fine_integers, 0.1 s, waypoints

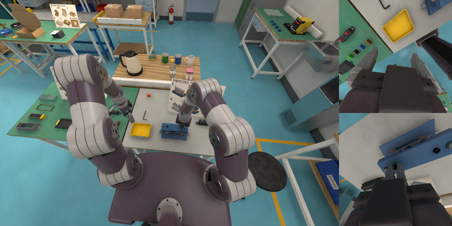R 405 -45 128, 0 0 -100, 23 97 0, 11. L 380 311 262, -1 -1 -100, -70 -71 1, 94. Base. Camera 12 9 916, 54 6 -84, 10 -99 0
40453,-4495,12813,3673,31189,-32,1068,37956,31106,26218,28939,-11924,-117,9400,0,0,0

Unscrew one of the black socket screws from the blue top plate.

40458,-4525,12835,3780,31157,-11,2068,38013,31093,26144,29028,-11740,-104,9400,95,33,-6
